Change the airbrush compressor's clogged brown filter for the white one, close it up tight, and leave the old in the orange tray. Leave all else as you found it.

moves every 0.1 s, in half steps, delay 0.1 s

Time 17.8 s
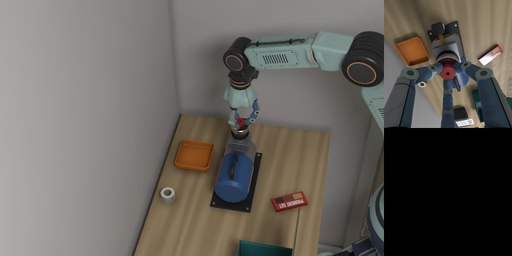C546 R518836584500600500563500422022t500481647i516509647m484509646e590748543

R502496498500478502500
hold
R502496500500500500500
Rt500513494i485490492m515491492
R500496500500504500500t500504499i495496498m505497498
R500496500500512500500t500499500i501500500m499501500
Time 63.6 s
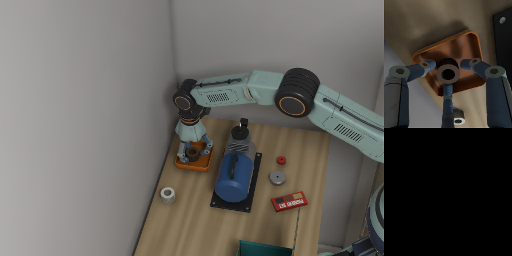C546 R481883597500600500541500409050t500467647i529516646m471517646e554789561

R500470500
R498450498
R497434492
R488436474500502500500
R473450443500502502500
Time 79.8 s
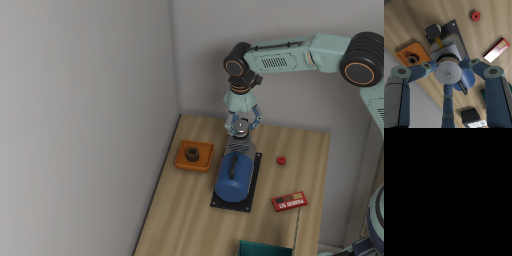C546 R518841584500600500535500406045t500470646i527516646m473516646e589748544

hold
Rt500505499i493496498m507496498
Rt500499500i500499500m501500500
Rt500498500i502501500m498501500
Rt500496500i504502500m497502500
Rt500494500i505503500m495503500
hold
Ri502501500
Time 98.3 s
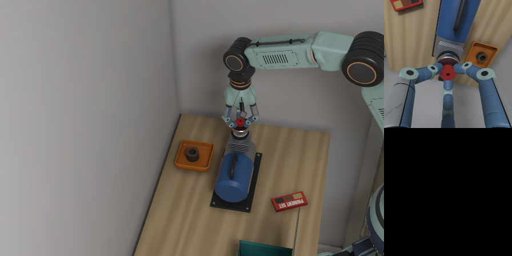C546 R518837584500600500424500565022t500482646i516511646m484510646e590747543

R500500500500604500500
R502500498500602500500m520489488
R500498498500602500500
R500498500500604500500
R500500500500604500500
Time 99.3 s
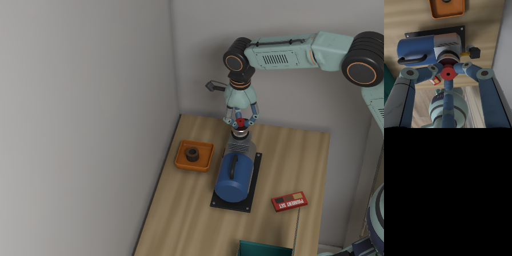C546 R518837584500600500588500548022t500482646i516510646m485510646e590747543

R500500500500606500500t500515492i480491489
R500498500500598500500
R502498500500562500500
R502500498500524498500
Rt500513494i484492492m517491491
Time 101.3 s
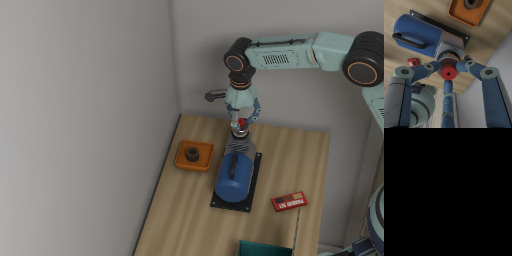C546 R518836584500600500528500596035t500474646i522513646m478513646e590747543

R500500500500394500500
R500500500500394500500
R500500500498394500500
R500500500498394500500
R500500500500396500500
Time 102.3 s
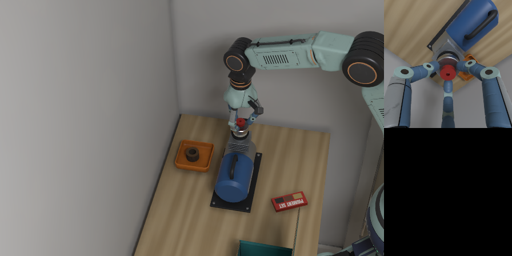C546 R518837584500600500402500479036t500474646i522513646m478513646e590747543

R500500500498394500500
R500500500500394500500
R500500500500396500500
R500500500500394500500
R500500500500396500500
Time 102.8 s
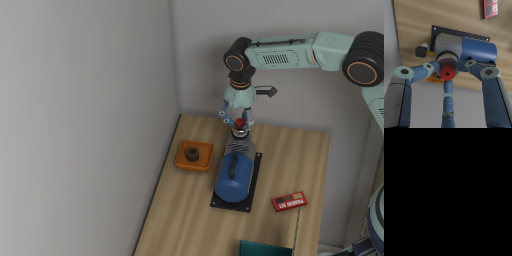C546 R518836584500600500464500407036t500474646i522513646m478513646e590747543

R500500500500396500500
R500500500500396500500
R500500500498394500500
R500500500498402500500
R500500500500440500500
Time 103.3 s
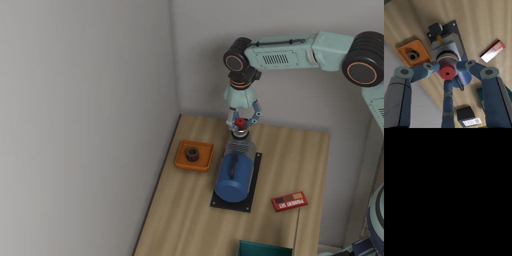C546 R518836584500600500549500413036t500474646i522513646m478513646e590747543

R500500500500478500500
hold
hold
Rt500504500i496498500m504497500
hold
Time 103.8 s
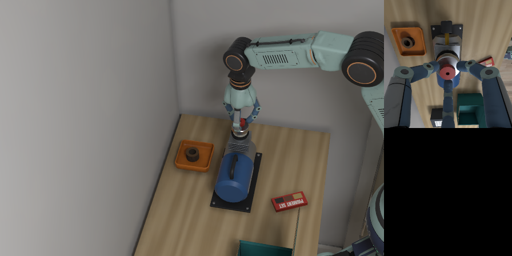C546 R518836584500600500571500429035t500475646i522513646m478513647e590748543

Rt500504500i496498500
Rt500504500i496498500m504497500
Rt500504500i496498500m504498500
Rt500499500i496497500m504498500
Rt500503499i496498498m504498498
Rt500509496i489493494m511494494
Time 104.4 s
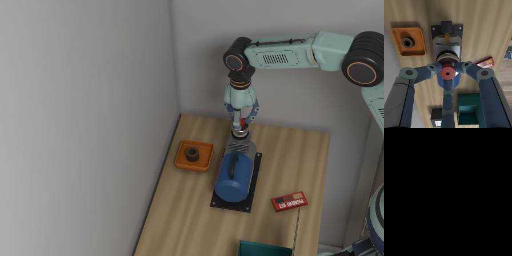C546 R518836584500600500571500429023t500479647i517510647m484509647e590747543

Rt500516493i482490489m518490489
Rt500517492i480489488m519489488
R500500500500504500500
R500500500500532500500t500515493
R500500500500564500500
R500500500502588500500
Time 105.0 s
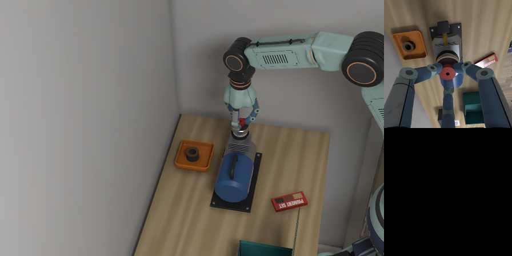C546 R518837584500600500558500419022t500481646i516509646m485509646e590748543

R500500500502600500500
R502500500500604500500
R502500500500604500500
R502500500500604500500
R502500500500602500500
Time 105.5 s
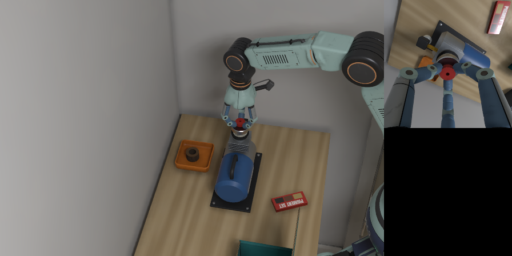C546 R518837584500600500460500408022t500481646i516509646m484509646e590747543

R502500500500604500500
R502500500500606500500
R502498500500606498500
R502498500500606498500
R502500500500604500500
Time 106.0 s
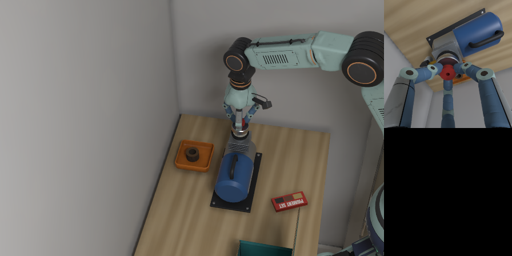C546 R518837584500600500402500481022t500481646i515510646m484509646e590747543

R502500498500606500500
R502500498500604500500
R502500498500604500500i482488489m519487489
R502500498500606500500
R502500500500604498500
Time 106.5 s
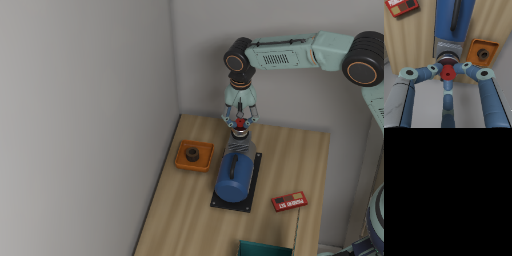C546 R518837584500600500429500571022t500481646i516510646m484509646e590747543

R502500498500606498500
R502500498500606500500
R502500498502604500500
R502500498502606500500
R500500498500604500500
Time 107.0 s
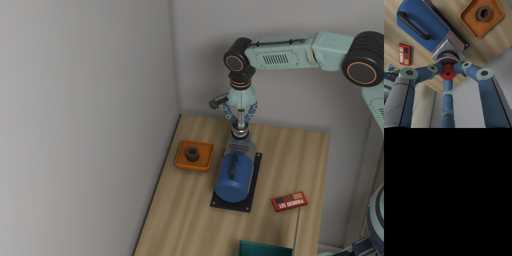C546 R518837584500600500520500598021t500481646i516510646m484509646e590747543

R500500498500604500500
R500500498500604500500
R500500498500604500500
R500500498500604500500
R500500498500606500500
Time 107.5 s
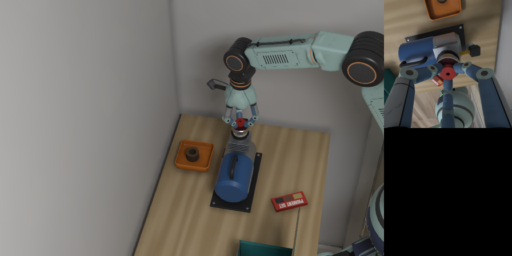C546 R518837584500600500588500547021t500481646i516510646m484509646e590747543

R500500498500604500500
R500500498500596500500
R500500500500560500500
R500500500500522500500
hold
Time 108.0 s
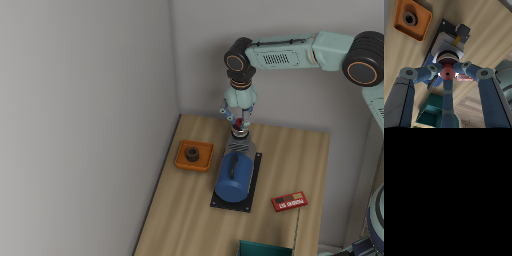C546 R518837584500600500596500474021t500481646i516509646m484509646e590747543

hold
R500500500500496500500t500508496i490494495m509494495
R500500500500490500500t500501500i499500500m501500500
R500500500500470500500t500498500i502501500m498501500
R500500498500446500500t500496500i504502500m497502500
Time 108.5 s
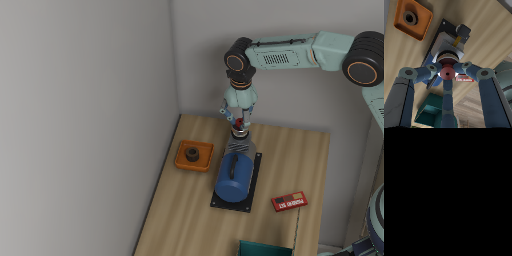C546 R518837584500600500599500484025t500479647i517511646m483509646e590747543

R500500498500422500500t500496500i504501500m497502500
R500500500500404500500t500497500i503501500
R500500500500398500500t500499500
R500500500500394500500t500499500i501501500m498502500
R500500500500396500500i501501500
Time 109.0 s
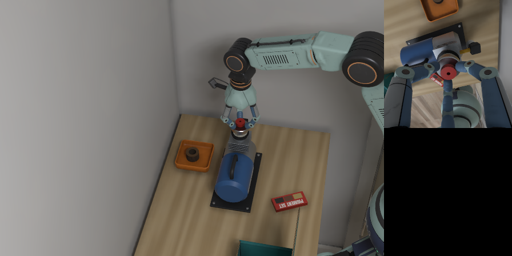C546 R518837584500600500582500557032t500475646i521512646m480511646e590747543

R500500502500396500500t500499500i501501500m498501500
R500500502498396500500
R500500500498394500500
R500500500500396500500i501500500
R500500500500394500500
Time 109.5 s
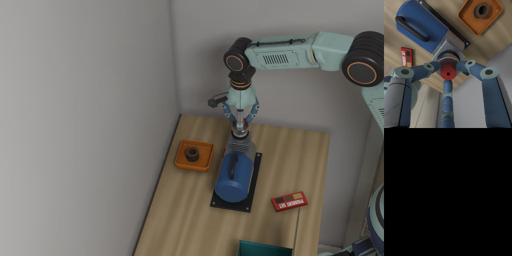C546 R518837584500600500489500599035t500475646i522513646m478513646e590747543

R500500500500394500500
R500500500498396500500
R500500500498396500500
R500500500500396500500
R500500500500396500500
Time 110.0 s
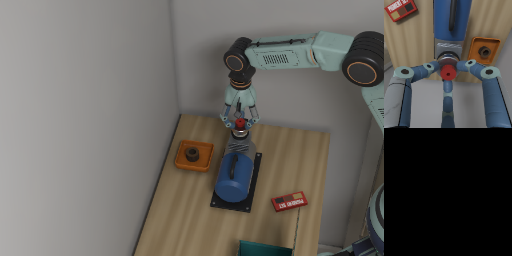C546 R518837584500600500412500547035t500475646i523513646m478513646e590747543

R500500500500394500500
R500500500500394500500
R500500500500396500500
R500500500498394500500
R500500500498394500500
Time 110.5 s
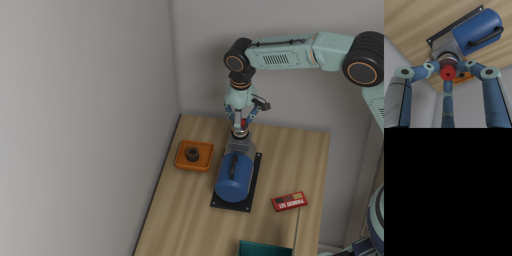C546 R518837584500600500413500451035t500475646i523513646m478512646e590747543

R500500500500396500500
R500500500500394500500
R500500500500396500500
R500500500500396500500
R500500498500394500500
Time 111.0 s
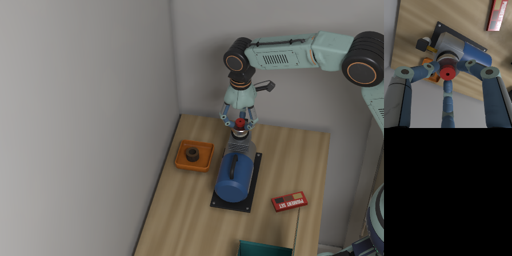C546 R518837584500600500491500400035t500475646i523513646m478512646e590747543

R500500500500396500500
R500500500498394500500
R500500500498402500500
R500500500500438500500
hold
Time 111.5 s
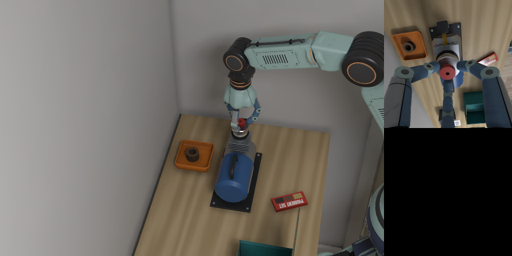C546 R518837584500600500569500427035t500475646i523513646m478512646e590748543

hold
hold
Rt500505500i496498500m504498500
hold
Ri496498500m504498500
Rt500505500i496498500m504498500
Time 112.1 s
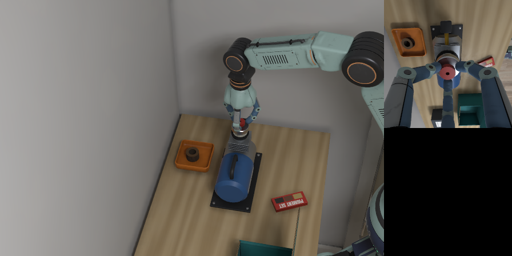C546 R518837584500600500570500428028t500478647i519511646m481511647e590747543

Rt500499500i496498500m504498500
Rt500499500i496498500m504498500
Rt500504498i496498498m504498498
Rt500512496i489494494m511493494
Rt500517493i482490489m518490489
Rt500517492i480489488m520489488
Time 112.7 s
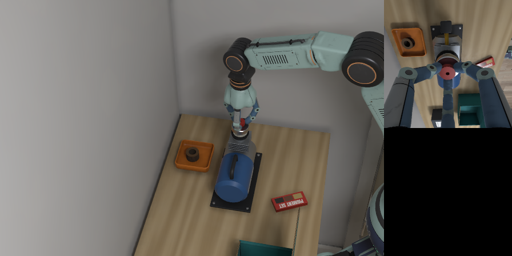C546 R518837584500600500570500428022t500480646i517510646m484509646e590748543

R500500500500518500500
R500500500500548500500
R502500500500576500500
R502500500500594500500
R502500500500602500500
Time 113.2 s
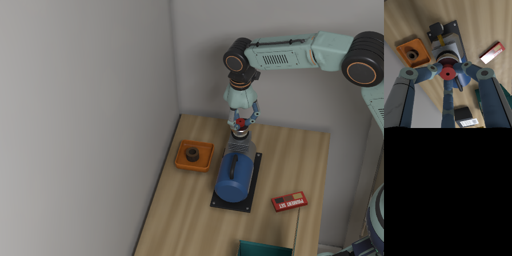C546 R518837584500600500535500406022t500481646i516509646m485509646e590748543

R502500500500604500500
R502500500500604500500
R502500500500604500500
R502500498500606498500
R502498498500604498500
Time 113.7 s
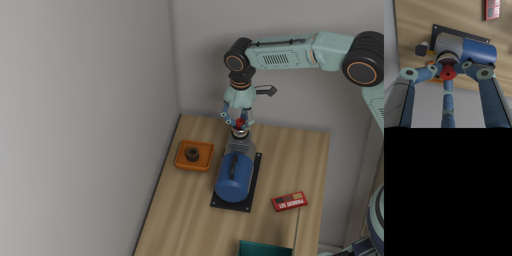C546 R518837584500600500435500424022t500481646i516510646m484510646e590747543

R502500500502606500500
R502500498502604500500
R502498498500602500500
R502500500500604500500
R502500498500604500500
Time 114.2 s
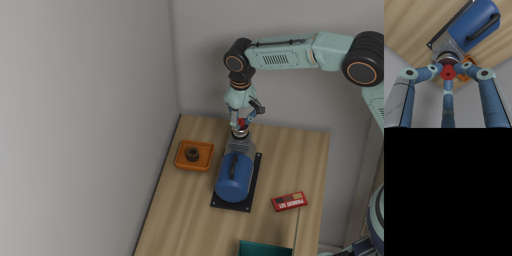C546 R518837584500600500401500511022t500481646i516510646m484510646e590747543

R500498498500604500500
R500498498500604500500
R502500498500604500500
R502500498500604500500
R500498498500604500500i482490490
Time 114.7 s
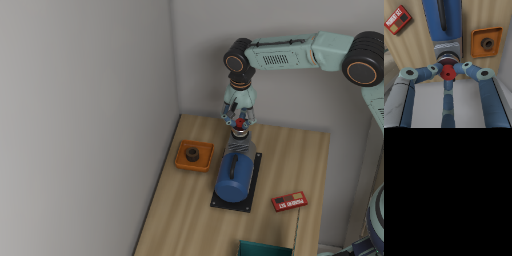C546 R518837584500600500453500588022t500482646i516510646m484510646e590747543

R500498498500606500500
R500500498500606500500i481489489
R500500500500604500500
R500498500500602500500
R500498498500604500500
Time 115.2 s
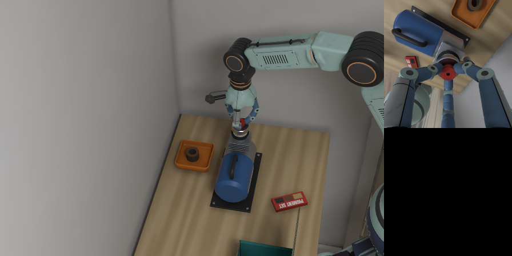C546 R518837584500600500547500588022t500481646i516510646m484510646e590748543

R500500498502604500500
R500500498502604500500
R502498500500604500500
R502498500500604500500i481490490
R500500500500604500500
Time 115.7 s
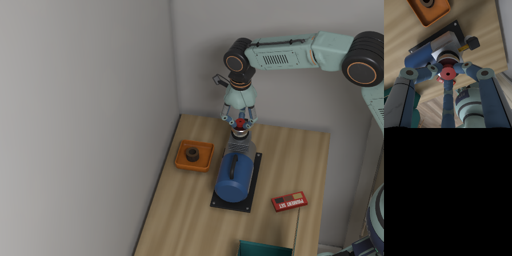C546 R518837584500600500599500511022t500481646i516510646m485510646e590747543

R500498500500582500500
R500498500500538500500
R502500500500510500500
hold
hold
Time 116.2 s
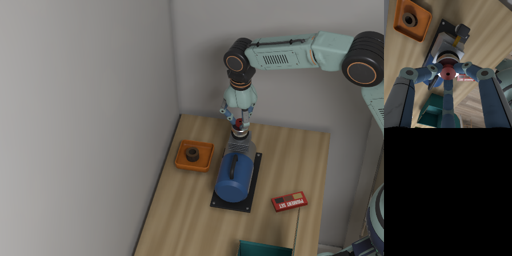C546 R518837584500600500596500473022t500481646i516510646m485510646e590747543

R500498498500496500500t500508497i490495495m510495495
R500498498500488500500t500501500i500500501m501500500
R500500500500468500500t500498500i502501500m498501500
R500500500500446500500t500496500i503502500m497502500
R502500500500422500500t500496499i504502499m497502499
